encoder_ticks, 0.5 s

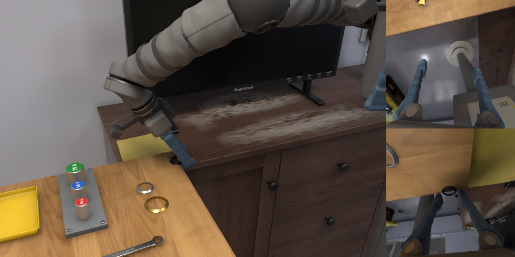R joints 102 -20 132 89 25 86 111, 428 -349 14, -49 4 -87, -8 -100 0, 44. L joints 115 37 -82 129 -98 116 -150, 321 106 307, 0 0 -100, -43 -90 0, 124. Camera 747 386 561, -37 -78 -51, -90 43 0
3204,1824,3552,3060,2336,3023,3316,44,3361,2471,1115,3513,929,3372,343,124

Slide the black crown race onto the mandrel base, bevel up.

3196,1833,3562,3051,2342,3007,3327,44,3361,2471,1115,3512,929,3372,343,124
